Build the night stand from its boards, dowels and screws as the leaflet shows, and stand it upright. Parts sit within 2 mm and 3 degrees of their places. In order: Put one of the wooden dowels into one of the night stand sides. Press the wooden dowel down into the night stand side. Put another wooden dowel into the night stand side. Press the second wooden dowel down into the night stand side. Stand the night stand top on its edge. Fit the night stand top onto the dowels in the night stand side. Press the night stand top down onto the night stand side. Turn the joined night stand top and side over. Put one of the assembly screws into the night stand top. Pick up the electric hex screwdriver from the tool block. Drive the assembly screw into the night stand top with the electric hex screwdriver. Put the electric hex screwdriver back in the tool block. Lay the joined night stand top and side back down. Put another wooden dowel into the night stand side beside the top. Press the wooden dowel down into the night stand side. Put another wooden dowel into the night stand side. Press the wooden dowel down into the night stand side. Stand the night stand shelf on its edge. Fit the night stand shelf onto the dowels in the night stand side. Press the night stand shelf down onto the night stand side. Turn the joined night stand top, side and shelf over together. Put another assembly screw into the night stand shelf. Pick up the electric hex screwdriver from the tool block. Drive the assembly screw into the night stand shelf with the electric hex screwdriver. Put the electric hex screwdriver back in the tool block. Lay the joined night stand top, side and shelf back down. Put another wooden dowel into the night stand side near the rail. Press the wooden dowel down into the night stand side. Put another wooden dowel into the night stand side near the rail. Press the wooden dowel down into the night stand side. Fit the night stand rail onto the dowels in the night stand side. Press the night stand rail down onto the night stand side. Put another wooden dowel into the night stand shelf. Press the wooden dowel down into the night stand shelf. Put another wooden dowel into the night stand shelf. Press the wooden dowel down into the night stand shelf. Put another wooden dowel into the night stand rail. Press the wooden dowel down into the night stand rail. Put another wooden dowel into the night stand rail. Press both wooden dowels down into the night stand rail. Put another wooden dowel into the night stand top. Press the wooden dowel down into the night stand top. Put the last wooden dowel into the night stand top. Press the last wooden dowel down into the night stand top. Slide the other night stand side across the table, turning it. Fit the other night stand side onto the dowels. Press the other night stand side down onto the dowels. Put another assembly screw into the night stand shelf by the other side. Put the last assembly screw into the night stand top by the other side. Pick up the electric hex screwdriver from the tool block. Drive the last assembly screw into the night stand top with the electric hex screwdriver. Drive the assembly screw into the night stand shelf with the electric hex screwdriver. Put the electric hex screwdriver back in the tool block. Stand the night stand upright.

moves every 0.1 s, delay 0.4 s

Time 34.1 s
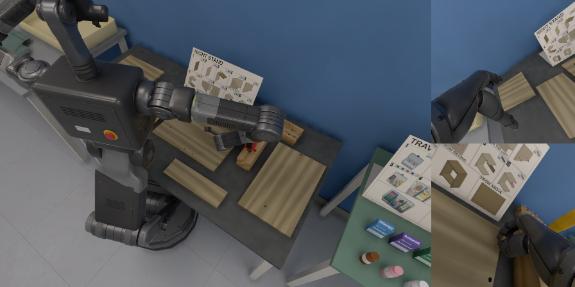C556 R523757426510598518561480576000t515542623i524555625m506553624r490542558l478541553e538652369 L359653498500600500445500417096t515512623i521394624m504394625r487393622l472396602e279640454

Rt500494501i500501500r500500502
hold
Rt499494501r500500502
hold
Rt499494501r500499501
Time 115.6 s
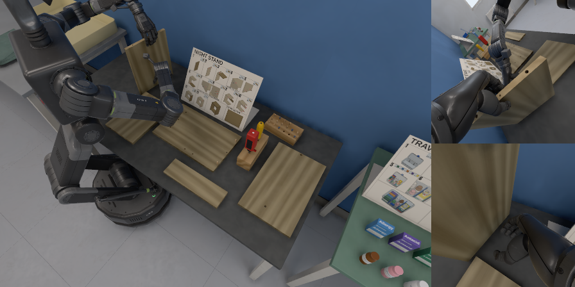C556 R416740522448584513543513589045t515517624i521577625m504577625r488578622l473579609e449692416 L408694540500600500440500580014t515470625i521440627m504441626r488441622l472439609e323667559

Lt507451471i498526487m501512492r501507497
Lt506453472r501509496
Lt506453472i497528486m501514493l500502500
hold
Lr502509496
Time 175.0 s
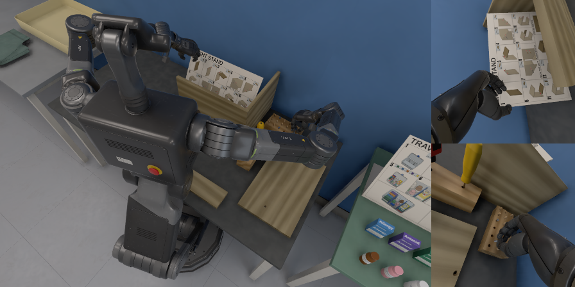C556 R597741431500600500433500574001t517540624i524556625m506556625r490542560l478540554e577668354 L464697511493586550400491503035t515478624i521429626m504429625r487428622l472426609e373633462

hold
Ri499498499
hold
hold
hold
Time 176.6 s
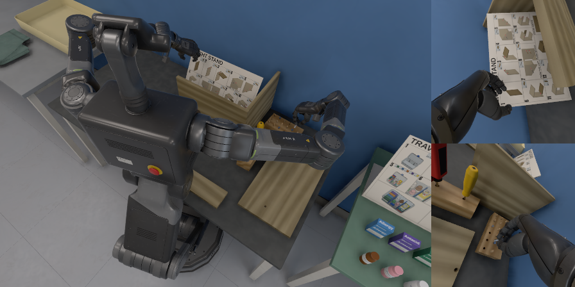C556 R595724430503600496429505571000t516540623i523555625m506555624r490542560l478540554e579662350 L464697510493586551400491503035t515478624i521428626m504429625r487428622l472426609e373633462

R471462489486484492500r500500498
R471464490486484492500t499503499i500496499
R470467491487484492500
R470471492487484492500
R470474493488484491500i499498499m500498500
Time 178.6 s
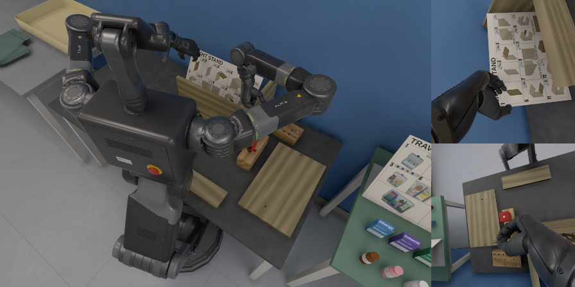C556 R544685416581557484442570458000t516541624i523553625m506553625r490542560l479540554e573636383 L464697511493586550400491503035t515478624i521428626m504429625r487428622l472426609e373633462

R475534494506481494500t500504499r499501499
R477537493508481496500
R478540492510481497500
R480541492512482499500
R483541492514484501500
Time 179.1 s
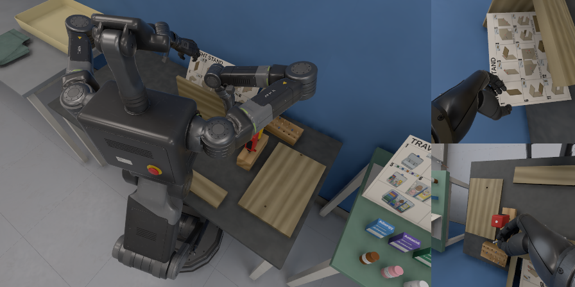C556 R531697415588545514469578445000t516541624i523553625m506553625r490542559l479541553e564635398 L464697511493586550400491503035t515478624i521428626m504429625r487428622l472426609e373633462

R485540493515485502500
R488538493517487504500
R490534493518489505500
R492530493519491507500
R493527493519492507500
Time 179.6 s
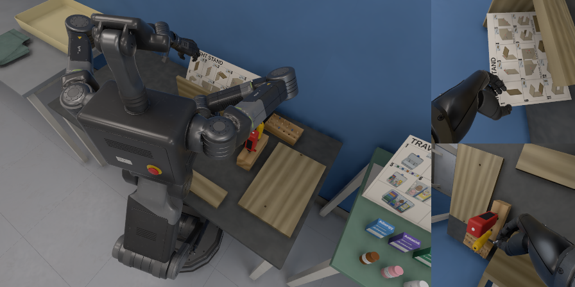C556 R522716413581536547487588455000t516541624i523553625m506553625r490542559l478541553e555648409 L464697511493586550400491503035t515478624i521428626m504429625r487428622l472426609e373633462

R496523494520494508500
R497519495520495508500e500525490
R499514496520497509500e508528480
R499511497520498509500e514530472
R501508497520500509500e518529466
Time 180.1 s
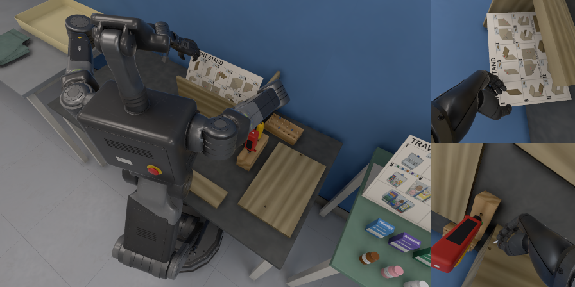C556 R517732411569524568485597482000t516541624i523553625m506553625r490542559l478541553e550663410 L464697511493586550400491503035t515478624i521428626m504429625r487428622l472426609e373633462

R502503498521500509500e517525465
R503500499521501509500e517521464
R503497500520502508500e516518464
R504493501520503508500e514516463
R504492501520503508500e512513465
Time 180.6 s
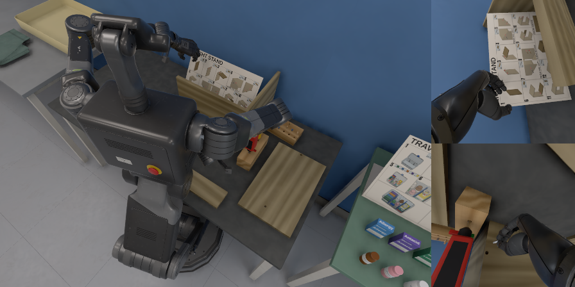C556 R516737410565509576471595513000t516541624i523553625m506553625r490542559l478541553e554677400 L464697511493586550400491503035t515478624i521428626m504429625r487428622l472426609e373633462

R503492501516502506500e509510473
R502493500512501504500e505506482
Re503503491
R500497500503500501500t500503499i500498499r500499500
R500499500r500499501
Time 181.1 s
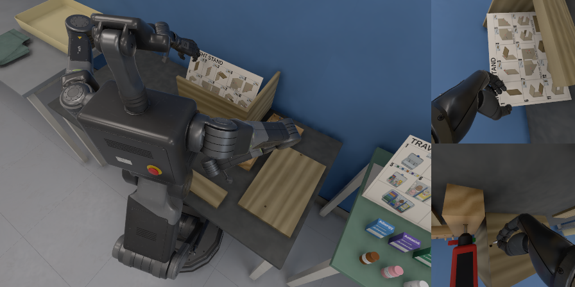C556 R518735411568493573460580544000t516541624i523553625m506553625r490542559l478541553e561685383 L464697511493586550400491503035t515478624i521428626m504429625r487428622l472426609e373633462

Rl500499501
hold
hold
hold
hold
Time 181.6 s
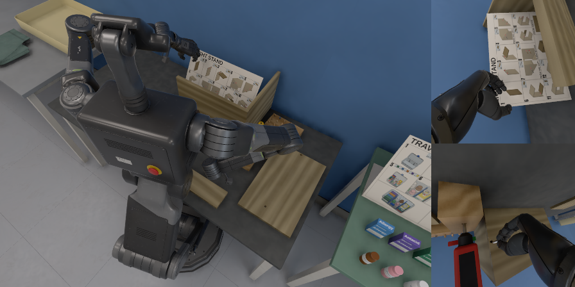C556 R519734411569489572458575551000t516541624i524553625m506553625r490541559l478541554e562687378 L464697511493586550400491503035t515478624i521428626m504429625r487428622l472426609e373633462

R501500499
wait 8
R502498501499497501500
R504498502498493501500e514486489
R507498504496489502500e523476479
R509498504495487503500e527470472
R509498504496489503500e522473475
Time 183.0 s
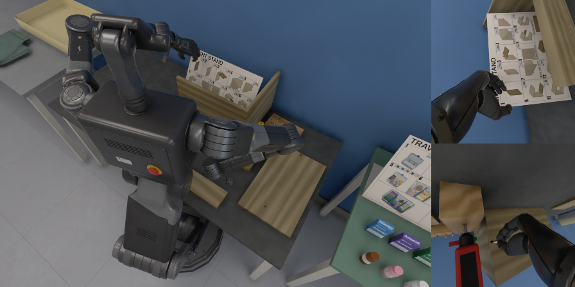C556 R519734411569489572458575551000t516541624i524553625m506553625r490541560l478540554e562687378 L464697511493586550400491503035t515478624i521428626m504429625r487428622l472426609e373633462

R507498504497493502500e515481480
R504498504499496501500e508490486
R503499505e504495489
R502500504e502498491
R502499504e502499492
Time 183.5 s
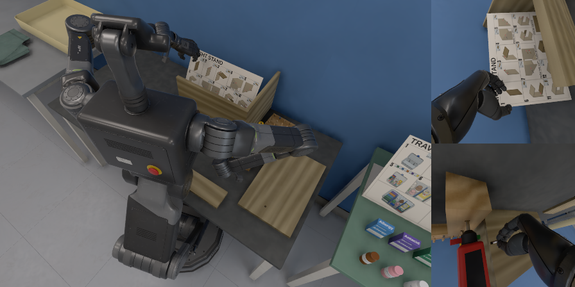C556 R522734413557496582449576539000t516541624i524553625m506553625r490541560l478540554e571676369 L464697510493586550400491503035t515478624i521428626m504429625r487428622l472426609e373633462

R503499504e502499492
R503499505e502499492
R504499506e502498492
R504499507e502498493
R505499507e502498493
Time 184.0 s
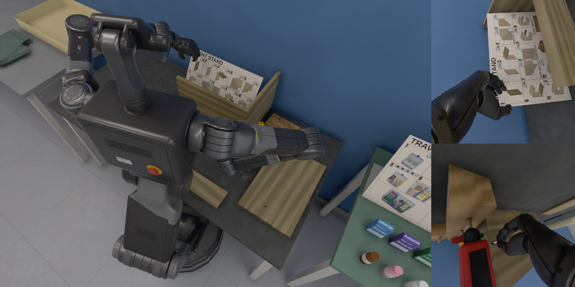C556 R524733415554498584447576537000t516541624i524553625m506553625r490541560l478540554e574674364 L464697510493586550400491503035t515478624i521428626m504429625r487428622l472426609e373633462

R503499505e502499493
R502499503
hold
hold
hold
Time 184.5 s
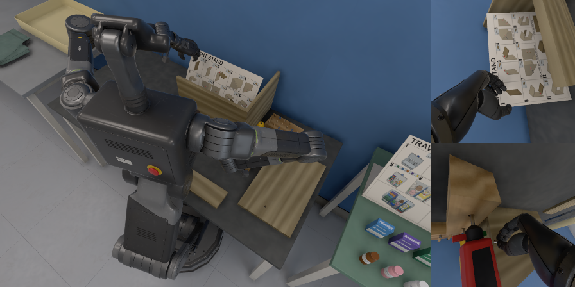C556 R526734418554498584447576537000t516541624i524553625m506553625r490541560l478540554e575673360 L464697510493586550400491503035t515478624i521428626m504429625r487428622l472426609e373633462

hold
Rt500501499i499499500m500499500r500500501l501500501
Rt499497500i500504500m500504500r500500502l501500502
Rt499492500i501508500m500508500r500499505l501499504
Rt499491500i501509500m500509500r500499505l500499504
Rt500493501i500507501m500507501r500499503
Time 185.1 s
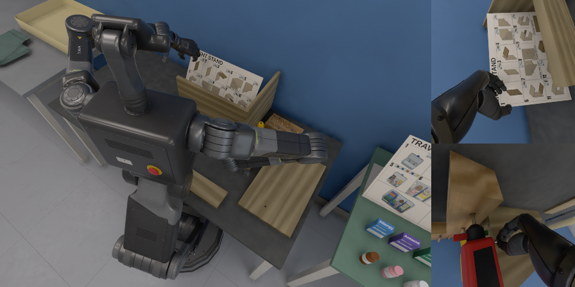C556 R526734419554498584446576537000t516541624i524553625m506553625r490541560l478540554e575673359 L464697510493586551400491503035t515478624i521428626m504429625r487428622l472426609e373633462

Rm500503501r500500502
Ri499501500
hold
hold
R499499499
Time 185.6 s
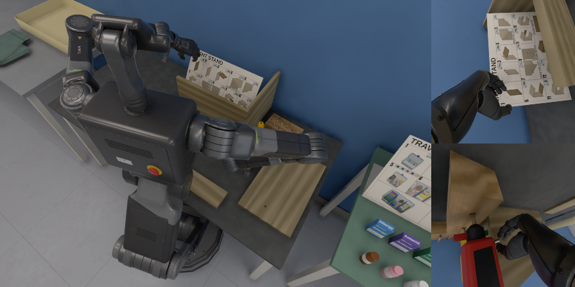C556 R526734419554498584447576537015t515532624i524562625m506562625r490540565l478539559e575673359 L464697510493586550400491503035t515478624i521428626m504429625r487428622l472426609e373633462

Re499497508
Re499495515
R499499499e498496517
R495499494e498501510
R491498490499501500500
R486495488498504502500
R482491492496508503500
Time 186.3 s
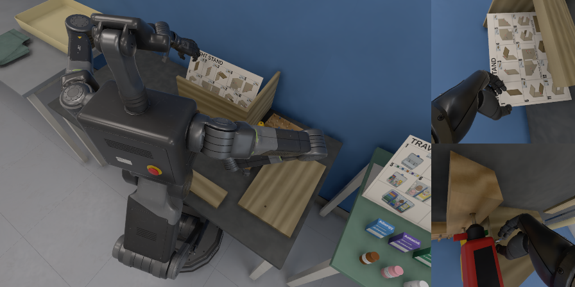C556 R526733419554497584446576537017t515531625i523563625m506563626r490540566l478539559e575672361 L464697510493586551400491503035t515478624i521428626m504429625r487428622l472426609e373633462

R481486501494513505500
R481482510492516507500
R483480513491518508500
R485478513491519507500
R486476513491519507500e478511535
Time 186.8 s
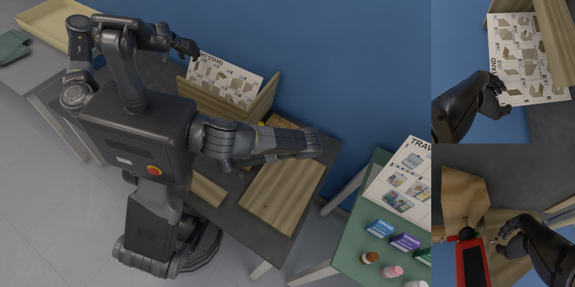C556 R521732415560502580447576537017t515531625i523563625m506563626r490540566l478539559e573675366 L464697510493586551400491503035t515478624i521428626m504429625r487428622l472426609e373633462

R488476512492518506500
R491480508494515505500
R491486505496511504500e486489533
R494489503497509503500e487459551
R496488504497508502500e486444556
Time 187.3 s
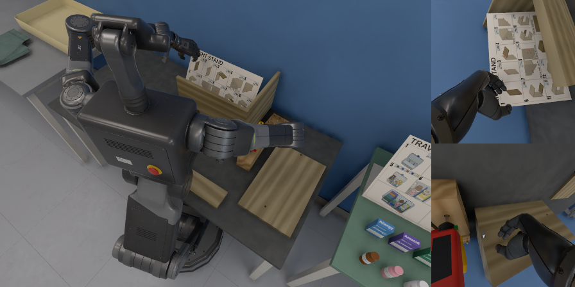C556 R515723421579521557450575542017t515531625i523563625m506563626r490540566l478539559e564682380 L464697511493586550400491503035t515478624i521428626m504429625r487428622l472426609e373633462

R498485505496511502500e485448545
R496480506495515504500e483456534
R494475506494519505500e485461527
R494473506493521505500e487464521
R494472505493521504500e489466516
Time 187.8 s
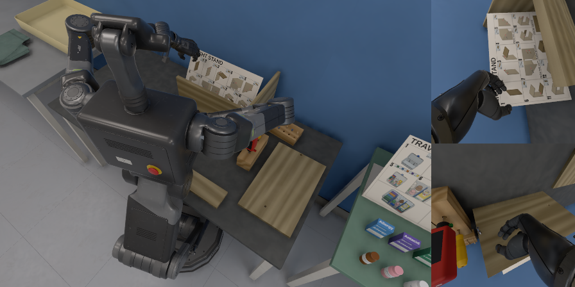C556 R512716423586529541453576545017t515531625i523563625m506563626r490540566l478539559e557672399 L464697511493586550400491503035t515478624i521428626m504429625r487428622l472426609e373633462

R495472504493521504500e489467512
R496473503494521504500e493466508
R496473502494521503500e492464507
R497473501494521502500e492461505
R497474499494522502500e492459503
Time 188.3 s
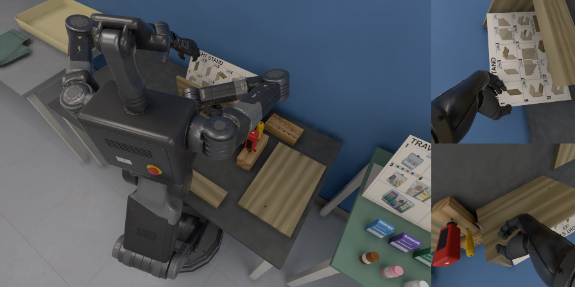C556 R510705425592538510463577551017t515531625i523563625m506563626r490540566l478539559e550653412 L464697511493586550400491503035t515478624i521428626m504429625r487428622l472426609e373633462

R498475498495522501500e491458500
R498475497495522501500e491461498
R499476496495521500500e491462496
R499477495495521500500e491463494
R500478494496521499500e491462492
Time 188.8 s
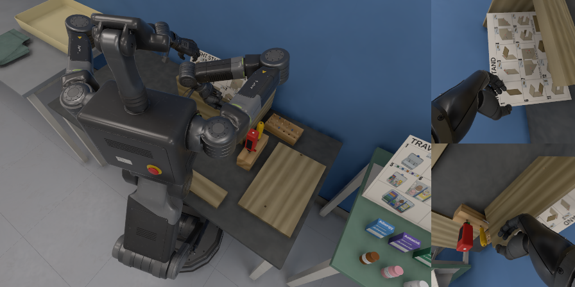C556 R508693425587541474478581554017t515531625i523563625m506563626r490540566l478539559e546635415 L464697511493586550400491503035t515478624i521428626m504429625r487428622l472426609e373633462

R500479493496521499500e490465491
R500480492496521498500e489466491
R500481491495522498500e488470491
R500481490496522497500e494478491
R501483489496521497500e500489493
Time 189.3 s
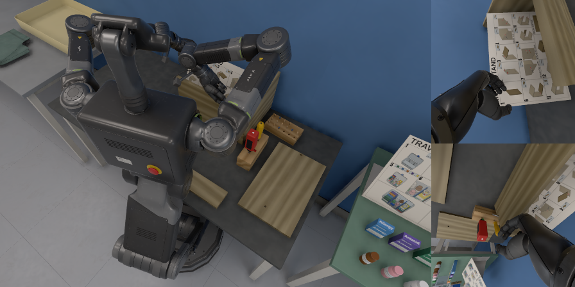C556 R507682422572538442497585552017t515531625i523563625m506563626r490540566l478539559e542617413 L464697511493586550400491503035t515478624i521428626m504429625r487428622l472426609e373633462

R501484488496521496500
R502485487495521496500
R501487486495521496500
R501488485495521495500
R501489484496521494500
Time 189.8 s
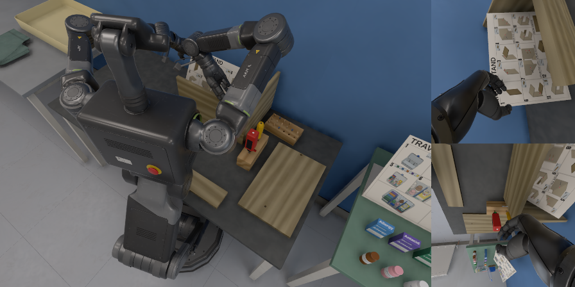C556 R506673417549530418518588543017t515531625i523563625m506563626r490540566l478539559e539604409 L464697511493586550400491503035t515478624i521428626m504429625r487428622l472426609e373633462

R502490483495520494500
R502492483495520494500
R501493483495520494500e508495489
R501494482495521494500e512498488
R502495481495520493500e515501487
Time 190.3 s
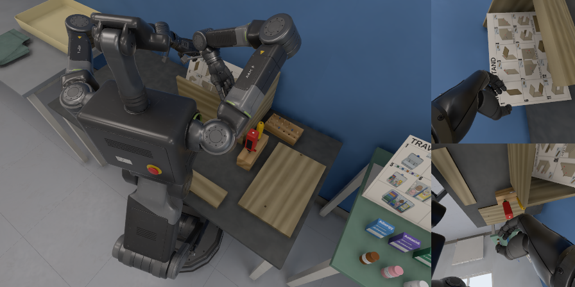C556 R505667410519521404538589526017t515531625i523563625m506563626r490540566l478539559e542603405 L464697511493586550400491503035t515478624i521428626m504429625r487428622l472426609e373633462

R502497481495520493500
R503498481494520493500
R502499481494520493500
R502501480494519492500
R502502480494519492500e520509483
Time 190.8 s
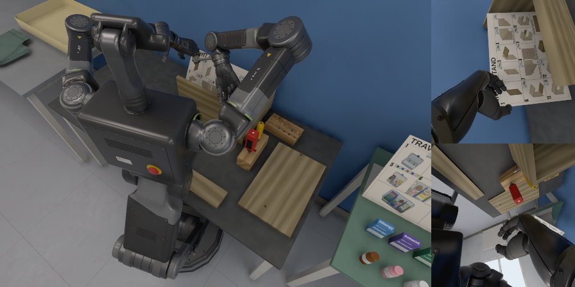C556 R504664401488512401552585504017t515531625i523563625m506563626r490540566l478539559e548602399 L464697511493586550400491503035t515478624i521428626m504429625r487428622l472426609e373633462

R503503480494519492500e528519480
R504504480494519493500e532526477
R504505480494519493500e531528475
R504507481493519493500e531531472
R504508481493519492500e529532469
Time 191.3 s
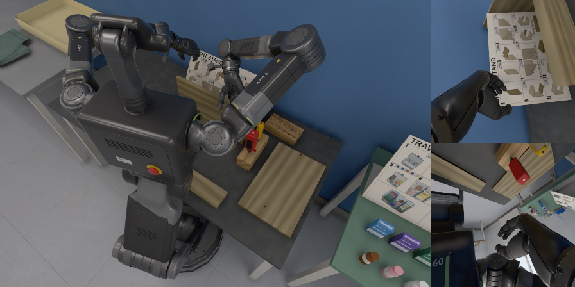C556 R504664393457506410559577477017t515531625i523563625m506563626r490540566l478539559e555603392 L464697511493586550400491503035t515478624i521428626m504429625r487428622l472426609e373633462

R504510481492519492500e526531467
R504510482493519493500e522529465
R505512483492519493500e521531461
R506513483492519493500e516531461
R507515484492519493500e514529457
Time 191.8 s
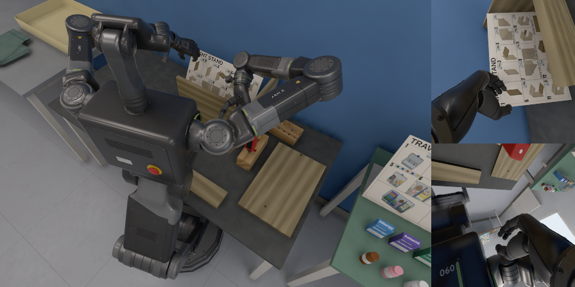C556 R505667384431504428556566450017t515531625i523563625m506563626r490540566l478539559e570616379 L464697511493586550400491503035t515478624i521428626m504429625r487428622l472426609e373633462

R507516485492519493500e511528455
R508517486492519493500
R509518488492519494500
R508516491493516495500e502518465
R504510495e501511480
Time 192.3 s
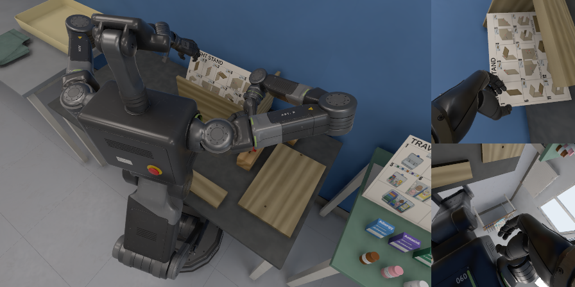C556 R507674377412505453543552426017t515531625i523563625m506563626r490540566l478539559e579631360 L464697511493586550400491503035t515478624i521428626m504429625r487428622l472426609e373633462

R501503498e501504494
Re501500500
hold
R498499500500500500500
R499500499499501500500
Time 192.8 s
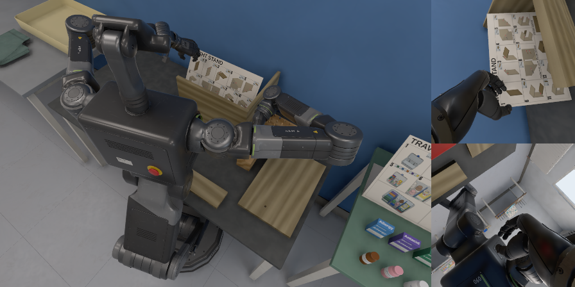C556 R511681374404508474527541413017t515531625i523563625m506563626r490540566l478539559e581641342 L464697510493586551400491503035t515478624i521428626m504429625r487428622l472426609e373633462

R503507497497507498500
R508515494494513497500
R513522494492518496500
R516525496491519496500
R518527499491520496500
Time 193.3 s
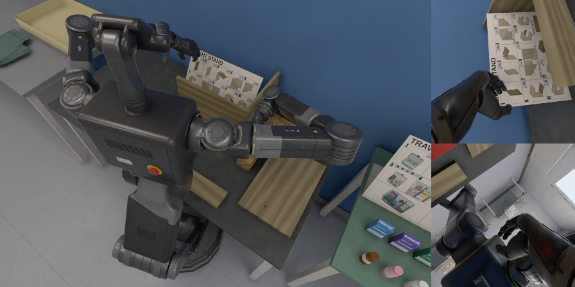C556 R511682374404508475526540412017t515531625i523563625m506563626r490540566l478539559e581641342 L464697510493586550400491503035t515478624i521428626m504429625r487428622l472426609e373633462

R519528501491520497500
R522530505491520498500
R525531510491520499500
R528533514491520500500
R529534516491519500500
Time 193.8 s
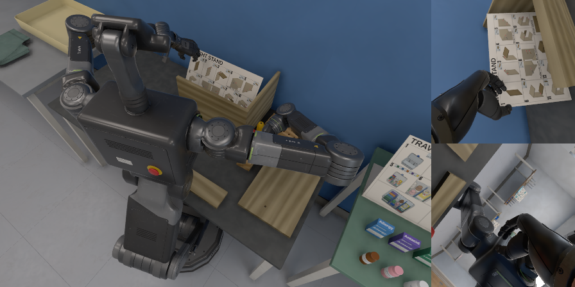C556 R518693373401512503500527404017t515531625i523563625m506563626r490540566l478539559e579645330 L464697510493586551400491503035t515478624i521428626m504429625r487428622l472426609e373633462

R528531518493517501500
R526526519494514501500
R525522520496512502500e502511522
R524520520496510502500e501517519
R523520519496510502500e500519518
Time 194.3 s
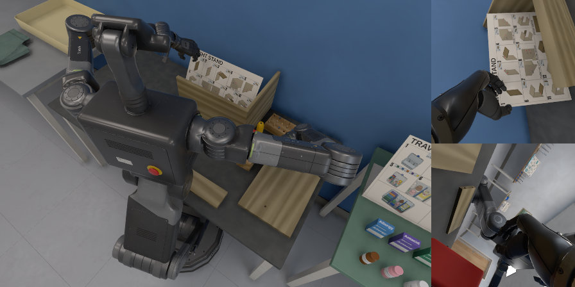C556 R532709380407514533469512406017t515531625i523563625m506563626r490540566l478539559e579647330 L464697510493586551400491503035t515478624i521428626m504429625r487428622l472426609e373633462

R523519519496510502500
R518516515497509501500e499515515
R513512512498507501500e498516507
R507506505
R502502502
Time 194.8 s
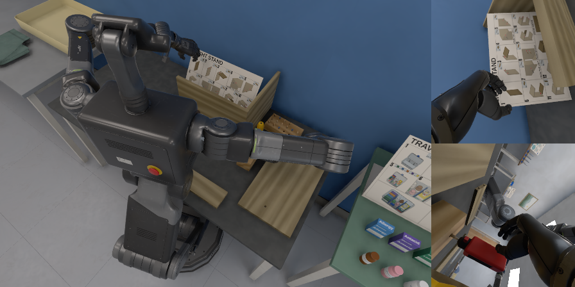C556 R544720390414514549451503413017t515531625i523563625m506563626r490540566l478539559e580652341 L464697510493586551400491503035t515478624i521428626m504429625r487428622l472426609e373633462

hold
hold
hold
hold
Rt500499500i500501501
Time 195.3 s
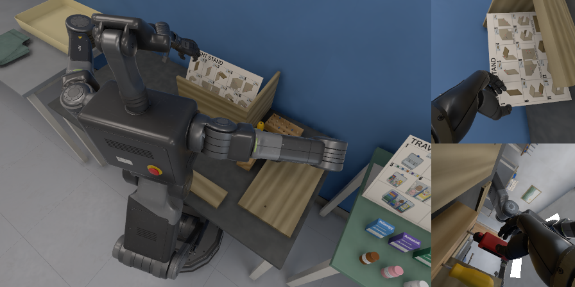C556 R550725394417514555445500417017t515531625i523563625m506563626r490540566l478539559e580658345 L464697510493586551400491503035t515478624i521428626m504429625r487428622l472426609e373633462

Rt500491501i501511502m500506501r500499503l501500501
Rt499476502i500526502m500519502r500498520l502497511
Rt500465500i498536499m499528502r498519547l500507536
Rt500467497i497528497m498530500r497551551l495539547
Ri498517496m498525497r498565531l491565529
Ri499506498r500547508l493550508
Rr500522498l498527494
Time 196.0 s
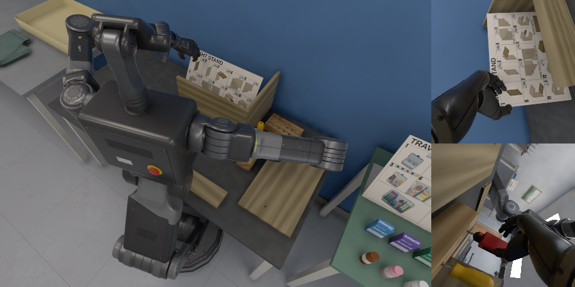C556 R550725394418514555445500417049t515515627i524582628m506576627r490537580l480536567e580658345 L464697510493586550400491503035t515478624i521428626m504429625r487428622l472426609e373633462

Rl500510496
Rt500499500r500503499
R497499501t500508501i500495501m500494500r500495500l500495503
R492499504t500511501i500489501m500488500r500489500l501492504
R485500508t500514501i500489500m500487500r500488500l501491504
